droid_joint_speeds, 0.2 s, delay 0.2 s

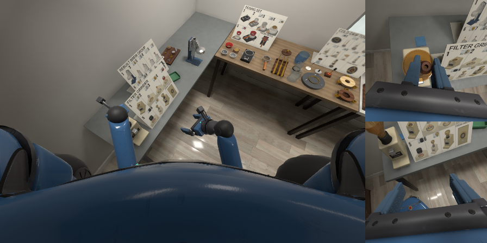R joints -15 -20 136 26 -78 148, 380 -35 342, 43 56 -70, 78 -63 -3, 94. L joints 10 -11 131 -21 -86 -152, 441 362 345, 47 45 -76, 69 -72 0, 26. Torso joints 845. Base. Camera 90 1 988, 42 0 -91, 1 -100 0

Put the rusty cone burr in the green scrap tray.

[-0.01, 0.01, -0.01, -0.01, 0.00, 0.01, 0.00, 0.01, 0.01, -0.01, 0.01, 0.00, -0.01, 0.77, 0.000, 0.168, -0.136, 0.10]
